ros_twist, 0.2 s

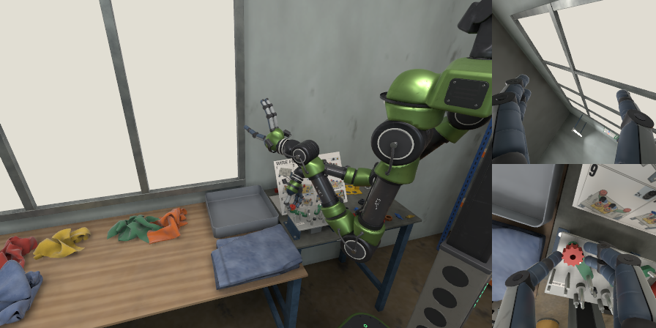R 571 73 107, 1 -1 -100, 7 -100 1, 32, tips 0 -26 145, 12 23 146, -12 23 146. L 561 326 630, 77 16 62, 60 13 -79, 126, tips 0 75 145, 12 -74 147, -12 -74 147. Base. Camera -204 917 924, 73 -52 -45, -58 -81 -1

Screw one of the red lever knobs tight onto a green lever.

right_twist: {linear: {x: 0.000, y: 0.003, z: 0.000}, angular: {x: 0.01, y: 0.02, z: 1.92}}
right_gripper: {position: 0.027}
right_thumb: {thumb_x: 0.000, thumb_y: 0.000, thumb_z: 0.000}
right_index: {index_x: 0.000, index_y: -0.011, index_z: 0.000}
right_middle: {middle_x: 0.000, middle_y: -0.007, middle_z: 0.003}
left_twist: {linear: {x: 0.000, y: 0.000, z: 0.000}, angular: {x: 0.00, y: 0.00, z: 0.00}}
left_gripper: {position: 0.126}
left_thumb: {thumb_x: 0.000, thumb_y: 0.000, thumb_z: 0.000}
left_index: {index_x: 0.000, index_y: 0.000, index_z: 0.000}
left_middle: {middle_x: 0.000, middle_y: 0.000, middle_z: 0.000}
cmd_vel: {linear: {x: 0.000, y: 0.000}, angular: {z: 0.00}}
